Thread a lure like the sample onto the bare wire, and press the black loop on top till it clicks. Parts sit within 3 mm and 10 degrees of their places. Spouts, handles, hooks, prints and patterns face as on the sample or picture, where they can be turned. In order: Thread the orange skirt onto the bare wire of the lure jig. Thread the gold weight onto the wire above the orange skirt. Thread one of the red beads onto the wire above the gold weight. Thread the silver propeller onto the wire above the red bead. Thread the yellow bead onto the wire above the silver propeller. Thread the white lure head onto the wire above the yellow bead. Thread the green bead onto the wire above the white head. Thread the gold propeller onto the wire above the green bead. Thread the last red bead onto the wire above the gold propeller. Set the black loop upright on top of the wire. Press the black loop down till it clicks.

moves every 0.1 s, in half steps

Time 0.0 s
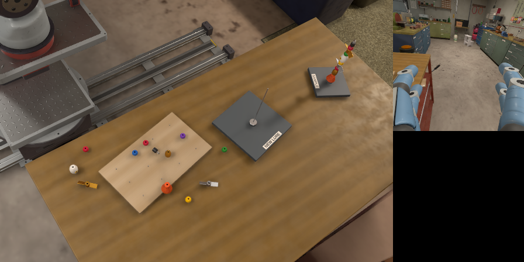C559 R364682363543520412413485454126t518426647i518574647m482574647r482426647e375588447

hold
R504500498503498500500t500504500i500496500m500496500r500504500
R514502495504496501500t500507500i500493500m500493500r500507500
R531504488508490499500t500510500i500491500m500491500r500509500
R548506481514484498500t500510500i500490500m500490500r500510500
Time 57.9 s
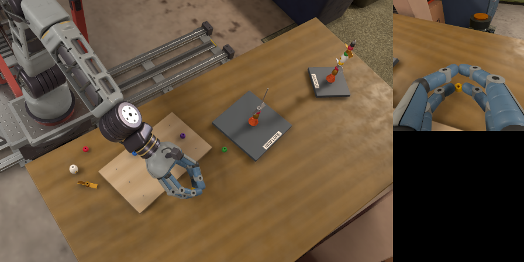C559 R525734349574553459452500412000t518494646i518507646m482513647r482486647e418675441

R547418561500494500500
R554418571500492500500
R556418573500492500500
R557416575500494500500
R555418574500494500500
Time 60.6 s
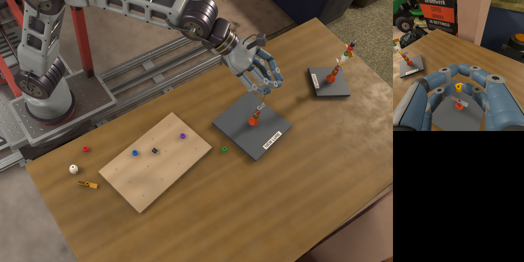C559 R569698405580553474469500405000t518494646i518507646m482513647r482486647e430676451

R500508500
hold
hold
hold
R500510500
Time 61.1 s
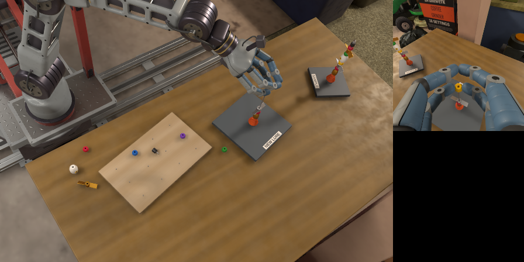C559 R569699405580553474469500405000t518494646i518507646m482513647r482486647e430676451

R500524500
R500548500
R500566500
R498578499
R498574499
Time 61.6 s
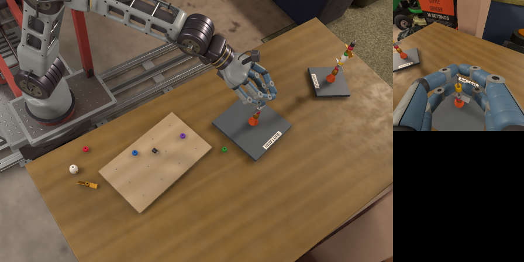C559 R569714405580553474469500405000t518494646i518507646m482513647r482486647e429676451

R498558499
R500538500
R500518500
hold
hold
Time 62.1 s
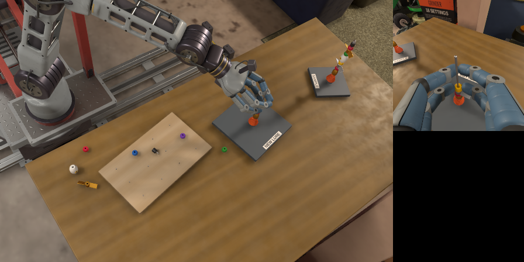C559 R569720405581553474469500405000t518494646i518507646m482513647r482486647e430676451

hold
Rt500500499i500499499m500495498r500504498
Rt500492501i500507501m500503499r500498500
Rt500483501i500516501m500511499r500490500
Rt500482501i500518501m500513500r500488500
Rm500511500
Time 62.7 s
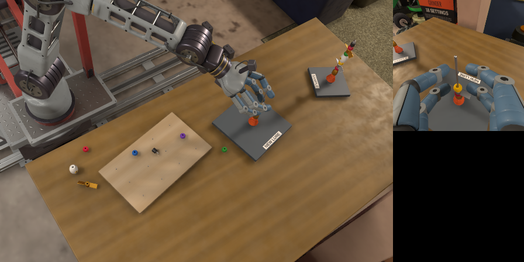C559 R569720405580553474469500405029t518476647i518522647m482523647r482476647e430676451

Ri500507500r500495500
hold
hold
R494496501
R488488503
R466480510
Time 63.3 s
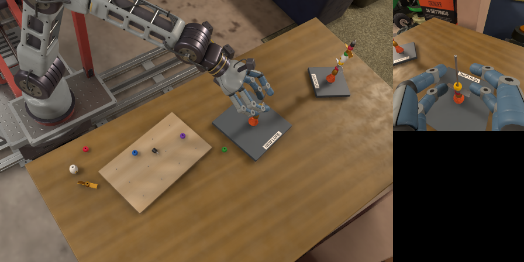C559 R568719405580553474469500405037t518474647i518526647m482527646r482474647e429676451

R441476517
R415482508500502500500
R401498487502506501500
R393512467502510501500
R390520458500510503500
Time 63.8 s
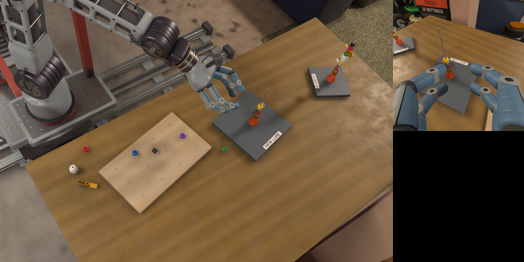C559 R548717405580553471466500406037t518474647i518526647m482527646r482474647e410672456

R391522453500510503500
R390522450500512503500
R390520450500512503500
R390520450500512503500
R390522450500512503500
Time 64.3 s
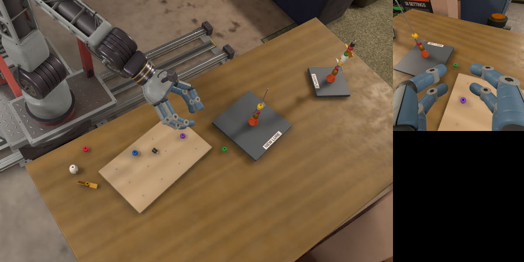C559 R517723392575555464457500410037t518474647i518526647m482527646r482474647e393672465

R390524450500512503500
R390522450500510503500
R390522450502510501500
R390522450500512503500
R392522452500512503500
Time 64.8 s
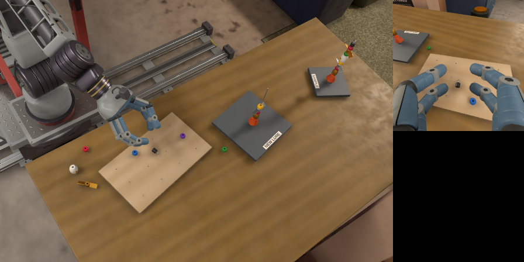C559 R489729380571556457448500414037t518474647i518526647m482527646r482474647e386674477

R392522452500512503500
R390522450500512503500
R390522450500512503500
R390520450500512503500
R396522452502510504500
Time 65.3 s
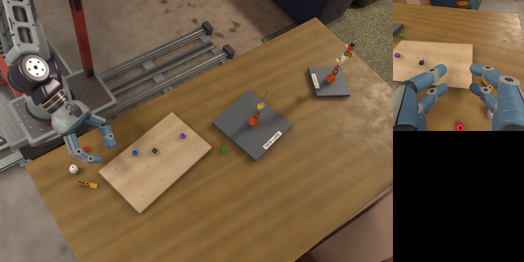C559 R464733370567557452441500419037t518474647i518526647m482527646r482474647e391675486

R404520455502510504500
R424516465500508503500
R448510477499506502500
R471508486499504502500
R487504493
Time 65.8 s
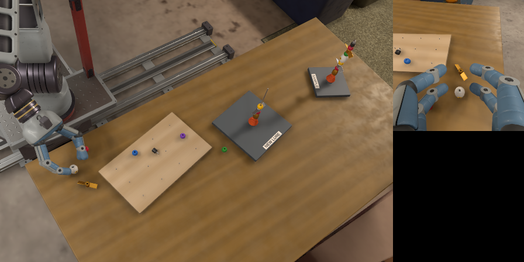C559 R447737362563558448437500423037t518474647i518526647m482527646r482474647e398675485

hold
hold
R500506500t500502500i500498500m500499500r500502500
R500516500t500506500i500495500m500495500r500505500
R500526500i500495500r500505500
R500532500t500506500i500495500m500495500r500505500
